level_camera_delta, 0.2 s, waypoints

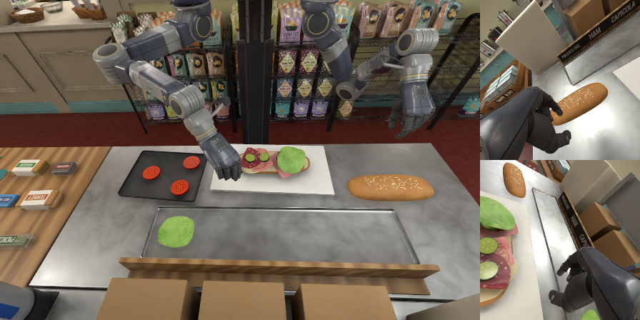R -58 515 415, 0 100 0, 71 0 -70, 17, tips 15 24 124, 15 69 126, 6 44 74, -10 41 66, -22 39 60. L 446 461 517, -1 100 0, -4 0 100, 18, tips 15 -24 124, 15 -69 125, 6 -43 74, -10 -40 66, -21 -39 60. Base. Camera 617, -4 74 67, 100 5 0

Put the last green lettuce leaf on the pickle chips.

R455501471500512500501t500500500i500500500m500500500r500500500l500500500 L500500500500500500499t500500500i500500500m500500500r500500500l500500500 B500500500
